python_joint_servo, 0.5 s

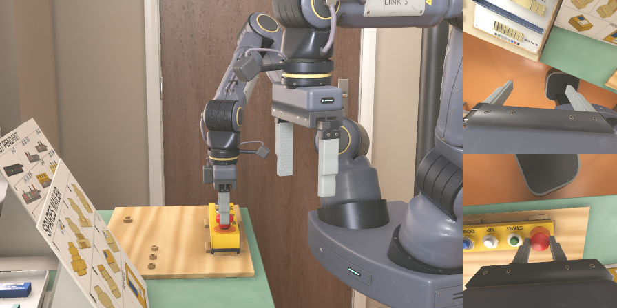R joints 43 29 58 125 -54 59 -113, 352 -204 91, 0 0 -100, 29 96 0, 38. L joints 6 14 -2 74 -19 90 -9, 449 369 317, 0 0 -100, 0 -100 0, 110. Torso joints 487. Base. Camera 840 1131 523, -35 -92 -20, -93 36 0
right.servo_j([0.754, 0.510, 1.015, 2.181, -0.950, 1.028, -1.973])
right.gripper.move(0.038)
left.servo_j([0.106, 0.239, -0.040, 1.287, -0.336, 1.564, -0.151])
left.gripper.move(0.110)
torso.move(0.487)
base.move(0.000, 0.000, 0.000)

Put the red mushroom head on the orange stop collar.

right.servo_j([0.582, 0.420, 0.784, 2.181, -0.842, 0.925, -0.894])
right.gripper.move(0.028)
left.servo_j([0.106, 0.241, -0.039, 1.282, -0.336, 1.569, -0.151])
torso.move(0.486)
